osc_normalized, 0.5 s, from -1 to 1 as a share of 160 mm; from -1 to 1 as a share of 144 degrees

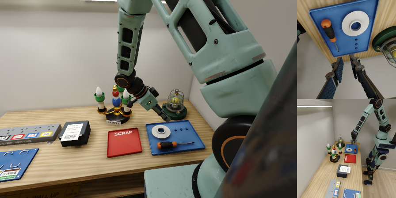R 429 23 165, 5 -63 -78, 99 10 -2, 22. Base. Camera -87 187 580, 85 -13 -51, -14 -99 2

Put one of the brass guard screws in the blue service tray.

[0.407, -0.290, 0.521, 0.056, 0.021, 0.051, 0.68, 0.000, 0.000, 0.000]
